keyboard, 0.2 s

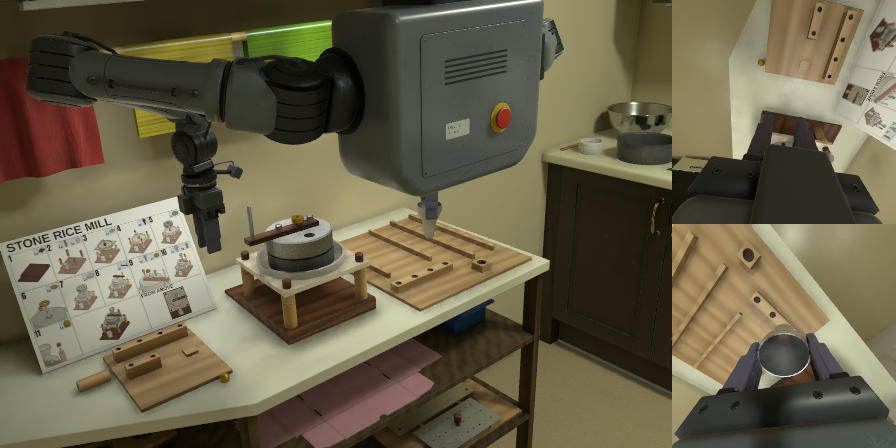R 194 564 1460, 0 100 0, 3 0 -100, 61. L -293 505 1186, 0 100 0, -59 0 81, 31. Base. Camera 776, -2 37 93, 100 6 0

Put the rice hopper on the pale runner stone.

R> a40 r19 s17 q7 x5
